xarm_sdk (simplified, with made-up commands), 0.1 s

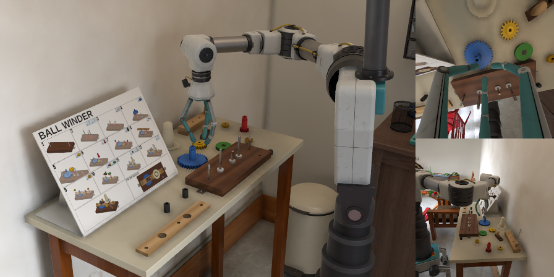R 496 -270 88, -1 0 -100, -90 -43 1, 34, tips 0 -23 200, 21 12 200, -20 12 200. Base. Camera 63 1324 869, 23 -88 -43, -97 -25 1
arm.set_servo_cartesian([496.2, -270.0, 88.2, 179.7, 0.3, -64.6])
arm.set_gripper_position(165)
arm.move_thumb(0.0, -23.2, 199.8)
arm.move_index(20.6, 11.8, 199.7)
arm.move_middle(-20.1, 11.7, 199.7)
base.move(0.0, 0.0, 0.0)

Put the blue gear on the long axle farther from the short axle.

arm.set_servo_cartesian([522.4, -264.9, 81.7, 180.1, 0.1, -64.5])
arm.move_thumb(0.0, -23.3, 199.8)
arm.move_middle(-19.2, 11.2, 199.9)
